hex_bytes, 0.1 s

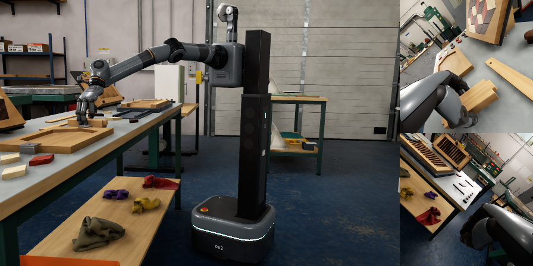R 102 55 2582, -1 100 0, -100 -1 -4, 0, tips 17 40 123, 24 51 125, 6 49 124, -13 41 61. L -432 171 1282, 0 100 0, 11 0 99, 52, tips 17 -13 124, 27 -81 125, 6 -81 125, -13 -41 66. Base. Camera 1051, 0 17 99, 100 -2 0

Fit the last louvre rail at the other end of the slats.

800800800800800800FFF8008008008008008008008008008008008008008008008008008008A18008008007FE82180080081D801800800800800800800
